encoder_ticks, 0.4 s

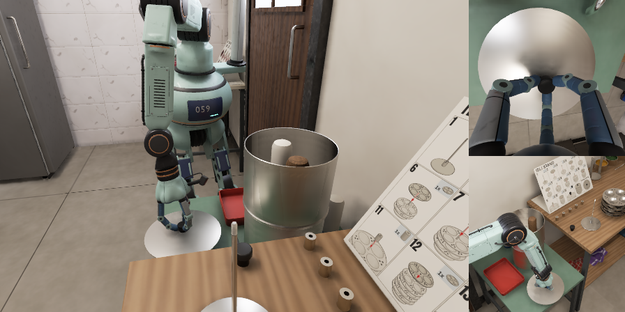R joints 29 68 92 73 15 -60, 465 -227 636, 24 9 -97, 75 -65 12, 22, tips 0 -20 145, 16 10 144, -16 9 144. Torso joints 291. Base. Camera 1091 -356 1179, -80 38 -46, 43 90 0
2377,2822,3090,2880,2221,1370,22,0,-20,145,16,10,144,-16,9,144,291,0,0,2048

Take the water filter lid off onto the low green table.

2374,2877,3044,2926,2217,1326,7,0,3,131,-13,-7,123,13,-7,123,291,0,0,2048
